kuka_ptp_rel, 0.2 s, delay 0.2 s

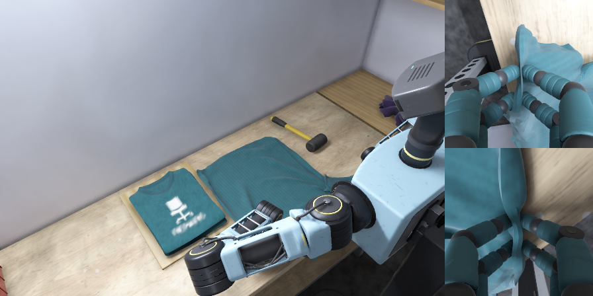R joints 65 66 -124 120 -137 52 30, 263 -268 902, 0 -1 -100, -70 -71 1, 0, tips 18 -10 129, 19 6 128, -19 7 128, -19 -8 128. L joints 73 77 -119 139 -130 65 61, 253 246 1001, 0 0 -100, 98 -21 0, 0, tips 18 10 129, 19 -6 128, -19 -7 128, -19 8 129. Torso joints 915. Base. Camera -153 632 2049, 61 -37 -71, -56 -83 -5

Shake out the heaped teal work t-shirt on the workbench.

R: PTP_REL {A1 0.94, A2 3.30, A3 1.30, A4 3.09, A5 1.44, A6 1.99, A7 3.03}
R: GRIP(0.0)
L: PTP_REL {A1 -0.03, A2 -0.94, A3 0.25, A4 -0.30, A5 0.61, A6 0.40, A7 0.41}
